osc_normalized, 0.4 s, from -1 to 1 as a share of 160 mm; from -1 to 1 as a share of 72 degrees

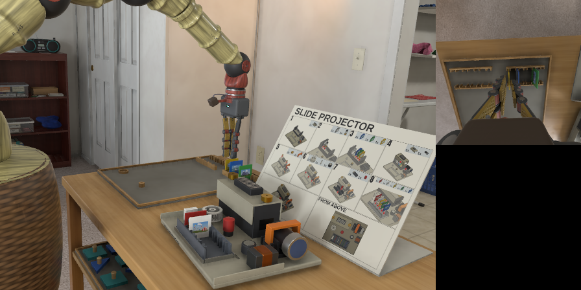R 786 29 80, -2 0 -100, -13 -99 0, 12. Base. Camera -126 -936 435, 64 73 -24, 76 -65 5

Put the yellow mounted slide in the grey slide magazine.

[0.006, -0.006, -0.082, 0.002, -0.003, 0.000, 0.82, 0.000, 0.000, 0.000]
